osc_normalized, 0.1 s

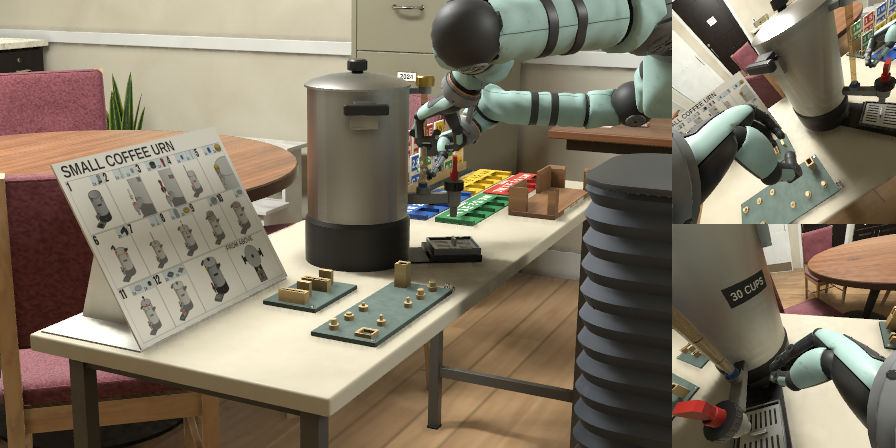R 538 -129 150, -19 77 -60, 97 7 -22, 0, tips 13 32 105, 20 42 105, 6 42 105. L 397 157 247, 0 -26 -97, -100 -2 0, 13, tips 14 -22 91, 14 -57 92, 5 -37 62. Base. Camera -286 1744 548, 47 -85 -24, -88 -48 0

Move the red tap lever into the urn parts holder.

[-0.027, 0.048, -0.041, 0.000, 0.000, 0.000, 1.00, 0.000, -0.011, 0.000, -0.006, 0.001, 0.000, 0.000, -0.008, -0.002, 0.000, 0.000, 0.000, 0.000, 0.000, 0.000, 0.68, 0.000, 0.000, 0.000, 0.000, 0.000, 0.000, 0.000, 0.000, 0.000, 0.000, 0.000, 0.000]
